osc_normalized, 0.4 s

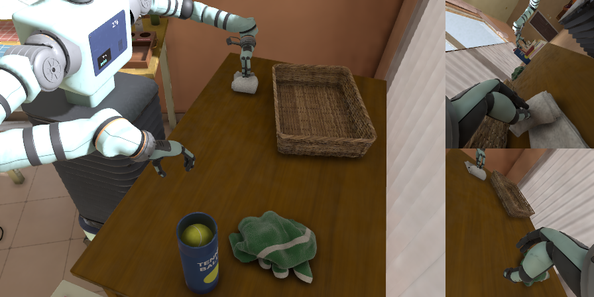R 430 -299 951, 7 6 -100, 77 64 9, 44, tips 13 11 104, 18 68 105, 4 68 106. L 447 340 839, 12 -40 -91, -27 87 -42, 0, tips 13 -29 105, 18 -41 105, 2 -39 106. Base. Camera 686 -743 1514, -21 68 -70, 96 29 0

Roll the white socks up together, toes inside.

[0.000, 0.002, 0.001, 0.000, 0.000, 0.000, -0.11, 0.000, 0.000, 0.000, 0.000, 0.000, 0.000, 0.000, 0.000, 0.000, -0.019, 0.092, -0.104, -0.031, -0.008, 0.069, 1.00, 0.000, 0.000, 0.000, 0.000, 0.000, 0.000, 0.000, 0.000, 0.000, 0.000, 0.000, 0.000]
